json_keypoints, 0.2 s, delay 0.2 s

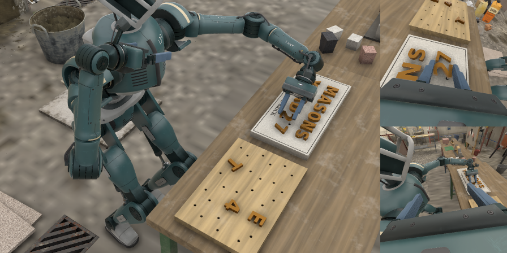R 279 -164 375, 2 93 -38, 99 3 13, 110. L 566 205 39, 4 -82 -58, -100 -6 1, 43. Base. Camera 947 -882 1020, -43 58 -69, 80 60 1
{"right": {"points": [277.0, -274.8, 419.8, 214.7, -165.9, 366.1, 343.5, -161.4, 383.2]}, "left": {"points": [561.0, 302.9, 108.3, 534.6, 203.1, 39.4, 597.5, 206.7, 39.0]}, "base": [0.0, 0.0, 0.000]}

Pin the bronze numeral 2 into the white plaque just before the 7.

{"right": {"points": [277.0, -274.6, 419.9, 214.7, -165.7, 366.1, 343.5, -161.1, 383.3]}, "left": {"points": [560.1, 302.3, 97.6, 539.4, 202.6, 28.7, 592.7, 206.1, 28.4]}, "base": [0.0, -0.1, 0.000]}
